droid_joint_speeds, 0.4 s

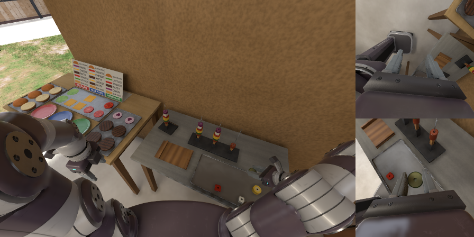R joints 63 33 42 95 71 46 13, 332 -393 172, 56 40 -72, 59 -81 1, 38. L joints 33 2 -14 148 0 44 -129, 244 310 382, 0 0 -100, 100 -9 0, 60. Torso joints 832. Base. Camera 21 -1 908, 68 1 -73, 1 -100 0

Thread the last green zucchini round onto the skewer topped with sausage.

[-0.43, -0.29, -0.25, 0.11, 0.20, -0.05, 0.64, 0.62, 0.00, 0.00, 0.00, 0.00, 0.00, 0.00, 0.00, 0.36, 0.000, 0.000, 0.000, 0.000]
